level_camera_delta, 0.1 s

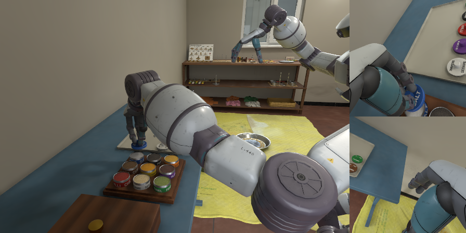R 397 147 1271, 0 100 0, -91 0 40, 119, tips 21 -14 152, 30 130 154, 6 130 155. L -139 362 740, 1 100 0, 56 0 -83, 4, tips 21 -45 153, 34 -70 154, 9 -70 154. Base. Camera 1265, -1 35 94, 100 2 0

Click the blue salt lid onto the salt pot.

R500500500 L491505485500500500496t500487496i499506498m500505498 B500500500
